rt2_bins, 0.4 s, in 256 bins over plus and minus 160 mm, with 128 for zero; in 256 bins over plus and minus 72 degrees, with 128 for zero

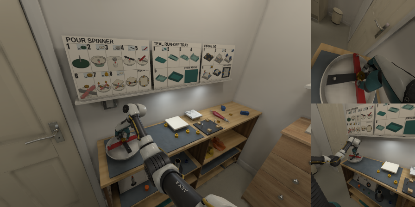R 634 -237 102, 0 0 -100, 56 83 0, 17, tips 15 24 125, 15 70 126, 6 43 74, -10 40 66, -22 39 59. Base. Head -38 24. Camera 85 -60 618, 71 -56 -44, -61 -79 2

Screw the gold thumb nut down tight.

0 128 127 128 128 128 67 255 128 132 127 129 123 126 128 129 127 128 128 126 129 128 127 128 128 128 128 128
